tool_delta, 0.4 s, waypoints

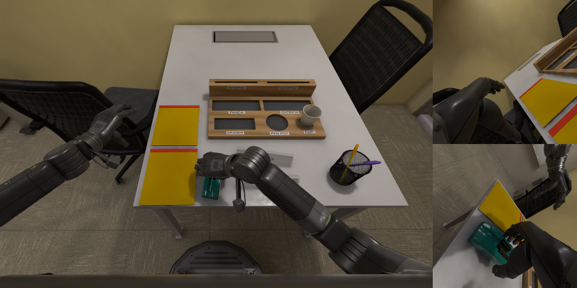R -7 624 306, 6 94 34, -99 0 15, 64, tips 15 7 125, 21 87 126, 4 84 126, -13 84 122, -27 85 109. L -290 523 427, 15 82 56, -21 58 -79, 96, tips 15 12 123, 21 -106 124, 4 -106 125, -13 -107 122, -28 -104 102. Base. Head 0 54. Camera 657, 0 82 57, 100 0 0

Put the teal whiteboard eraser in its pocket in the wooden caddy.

R501500499500499501489t500504500i500494500m500491500r500492500l500493500 L500500500499501500500m500500500 B500501500
